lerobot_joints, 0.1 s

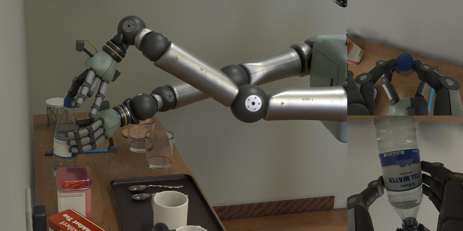R joints 78 -15 -67 27 -5 -15 -26, 892 202 112, 86 47 -19, -48 88 1, 52, tips 0 -38 145, 23 30 146, 0 32 146, -23 31 146. L joints 83 2 -20 45 -18 -87 136, 876 199 216, 65 24 -72, 34 -94 0, 23, tips 0 21 144, 23 -95 135, 0 -20 146, -23 -96 135. Torso joints 514. Camera 771 1621 700, -10 -93 -35, -99 10 3
{"right_j1.pos": 78.3, "right_j2.pos": -15.2, "right_j3.pos": -67.2, "right_j4.pos": 26.8, "right_j5.pos": -5.4, "right_j6.pos": -15.2, "right_j7.pos": -26.2, "right_grip.pos": 41, "right_thumb_x.pos": 0.0, "right_thumb_y.pos": -38.2, "right_thumb_z.pos": 144.9, "right_index_x.pos": 23.0, "right_index_y.pos": 30.4, "right_index_z.pos": 146.0, "right_middle_x.pos": 0.0, "right_middle_y.pos": 31.5, "right_middle_z.pos": 146.0, "right_ring_x.pos": -23.0, "right_ring_y.pos": 31.3, "right_ring_z.pos": 146.3, "left_j1.pos": 83.2, "left_j2.pos": 1.7, "left_j3.pos": -20.2, "left_j4.pos": 44.5, "left_j5.pos": -17.7, "left_j6.pos": -86.6, "left_j7.pos": 136.1, "left_grip.pos": 19, "left_thumb_x.pos": 0.0, "left_thumb_y.pos": 21.2, "left_thumb_z.pos": 143.8, "left_index_x.pos": 23.0, "left_index_y.pos": -95.2, "left_index_z.pos": 135.2, "left_middle_x.pos": 0.0, "left_middle_y.pos": -19.9, "left_middle_z.pos": 145.8, "left_ring_x.pos": -23.0, "left_ring_y.pos": -95.7, "left_ring_z.pos": 134.5, "t1.pos": 514.2}

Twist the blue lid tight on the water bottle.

{"right_j1.pos": 78.2, "right_j2.pos": -15.1, "right_j3.pos": -67.3, "right_j4.pos": 27.1, "right_j5.pos": -5.3, "right_j6.pos": -15.3, "right_j7.pos": -26.2, "right_grip.pos": 30, "right_thumb_x.pos": 0.0, "right_thumb_y.pos": -16.9, "right_thumb_z.pos": 140.0, "right_index_x.pos": 23.0, "right_index_y.pos": 20.1, "right_index_z.pos": 143.5, "right_middle_x.pos": 0.0, "right_middle_y.pos": 19.5, "right_middle_z.pos": 144.0, "right_ring_x.pos": -23.0, "right_ring_y.pos": 19.5, "right_ring_z.pos": 143.3, "left_j1.pos": 84.4, "left_j2.pos": 1.4, "left_j3.pos": -20.8, "left_j4.pos": 41.8, "left_j5.pos": -17.1, "left_j6.pos": -85.0, "left_j7.pos": 135.7, "left_grip.pos": 7, "left_thumb_x.pos": 0.0, "left_thumb_y.pos": -5.8, "left_thumb_z.pos": 131.8, "left_index_x.pos": 23.0, "left_index_y.pos": -88.2, "left_index_z.pos": 139.2, "left_middle_x.pos": 0.0, "left_middle_y.pos": 20.1, "left_middle_z.pos": 122.8, "left_ring_x.pos": -23.0, "left_ring_y.pos": -88.7, "left_ring_z.pos": 138.5, "t1.pos": 514.1}
